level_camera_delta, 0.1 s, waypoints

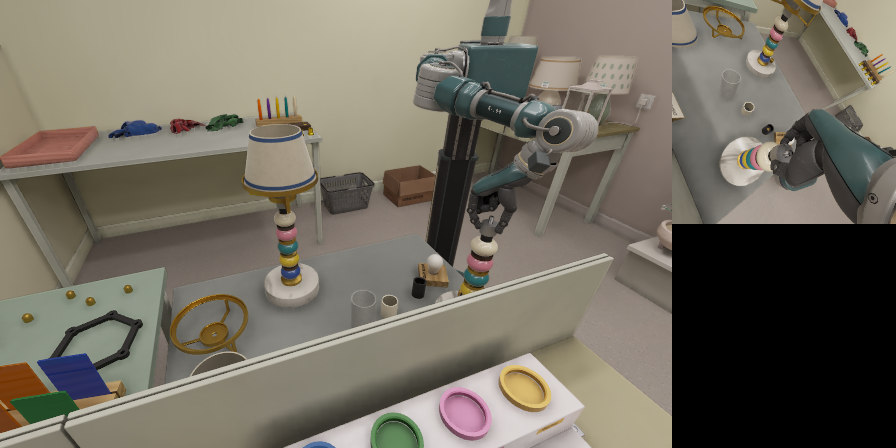R 317 366 591, 10 99 -9, -77 13 62, 15, tips 16 26 124, 15 66 125, 6 45 62, -10 43 56, -22 42 51. Base. Camera 659, -1 52 86, 100 1 0

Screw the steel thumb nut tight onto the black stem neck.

R500499500500501500487t501503499i501497499m500500500r500500500l500500500 B499500500
